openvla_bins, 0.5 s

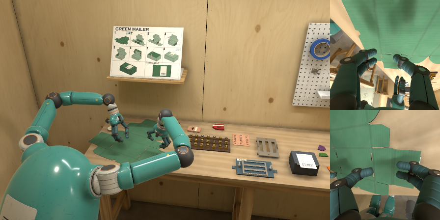R -47 188 1696, -22 69 69, 85 49 -22, 46, tips 0 -32 129, 12 31 131, -12 31 131. L -238 159 1712, 33 93 16, 56 -34 76, 36, tips 0 27 146, 12 -26 147, -12 -26 147. Base. Camera 1863, -2 -88 -47

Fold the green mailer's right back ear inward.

128 128 128 128 128 128 94 128 128 128 128 128 128 128 128 128 137 135 130 135 109 134 74 128 128 128 128 128 128 128 128 128 128 128 128
